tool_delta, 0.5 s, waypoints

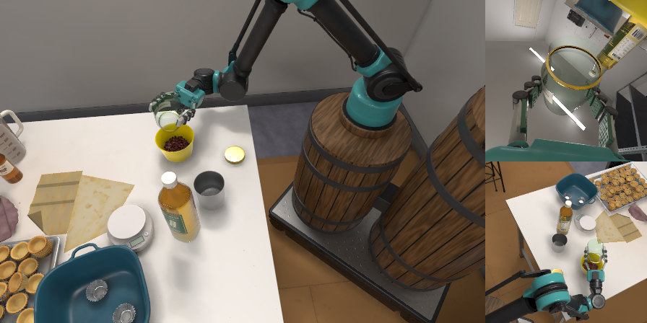R -215 660 647, -33 -30 -89, 87 27 -41, 76. Camera 864, 0 81 59, 100 0 0

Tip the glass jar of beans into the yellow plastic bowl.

R493493497504493507491
